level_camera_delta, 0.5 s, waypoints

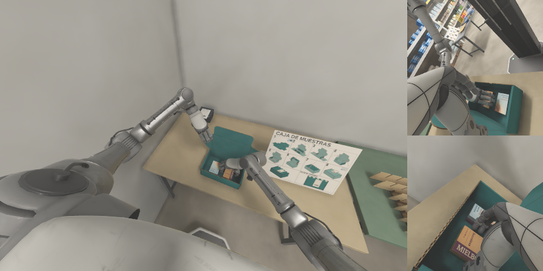R 158 799 373, 0 100 0, -92 0 39, 66, tips 12 9 134, 25 92 135, 6 92 136, -11 93 131. L -5 575 486, 25 96 10, -45 2 89, 63, tips 12 -11 134, 25 -91 136, 7 -90 135, -11 -92 131. Base. Camera 1613, 0 76 65, 100 0 0

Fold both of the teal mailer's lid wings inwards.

R507416500502495500501t500499500i500500500m500500500r500499500 L500500500500500500501t500500500i500500500m500500500 B500500500
